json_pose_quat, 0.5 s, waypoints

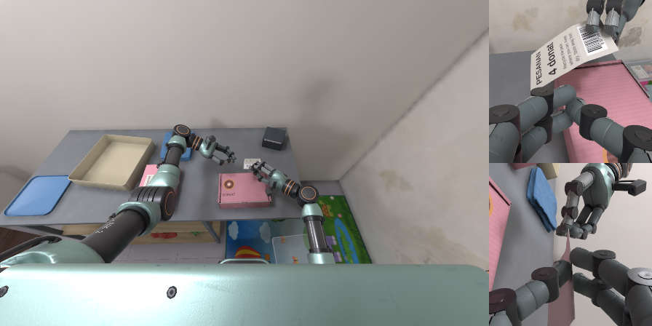R 498 -32 192, 60 78 -14, 22 1 98, 0, tips 0 -7 146, 12 8 147, -12 6 146. L 557 66 177, -19 -88 -44, -98 21 -1, 0, tips 0 5 145, 12 -4 147, -12 -4 146. Base. Head 0 55. Camera 122 12 771, 57 -1 -82, 0 -100 1
{"right": {"position": [0.498, -0.032, 0.192], "rotation": [0.158, 0.302, 0.693, 0.635], "gripper": 0.000, "thumb": [0.000, -0.007, 0.146], "index": [0.012, 0.008, 0.147], "middle": [-0.012, 0.006, 0.146]}, "left": {"position": [0.557, 0.066, 0.177], "rotation": [0.411, 0.531, -0.662, 0.334], "gripper": 0.000, "thumb": [0.000, 0.005, 0.145], "index": [0.012, -0.004, 0.147], "middle": [-0.012, -0.004, 0.146]}, "base": [0.000, 0.000, 0.000], "head": [0.001, 0.960]}

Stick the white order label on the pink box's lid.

{"right": {"position": [0.452, -0.016, 0.178], "rotation": [0.130, 0.300, 0.698, 0.637], "thumb": [0.000, -0.002, 0.143], "index": [0.012, 0.004, 0.145], "middle": [-0.012, 0.002, 0.144]}, "left": {"thumb": [0.000, 0.003, 0.145], "index": [0.012, -0.002, 0.146], "middle": [-0.012, -0.003, 0.146]}, "head": [-0.002, 0.956]}
